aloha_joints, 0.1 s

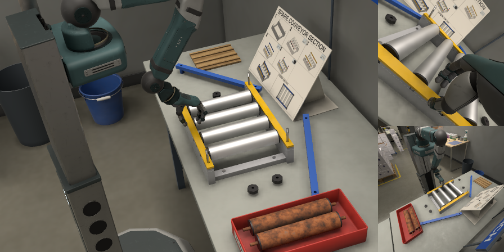R joints 10 82 134 -73 -1, 335 -32 110, 0 0 -100, 99 -16 0, 33, tips 15 23 124, 23 71 125, 6 71 125. Torso joints 936. Base. Camera -208 -1425 1220, 28 75 -60, 89 -44 -12
[0.169, 1.439, 2.330, -1.273, -0.009, 0.34, 0.015, 0.023, 0.124, 0.023, 0.071, 0.125, 0.006, 0.071, 0.125, 0.936, 0.000, 0.000, 0.000]

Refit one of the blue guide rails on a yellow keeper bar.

[0.076, 1.358, 2.371, -1.232, -0.004, 0.34, 0.015, 0.023, 0.124, 0.023, 0.071, 0.125, 0.006, 0.071, 0.125, 0.936, 0.000, 0.000, 0.000]
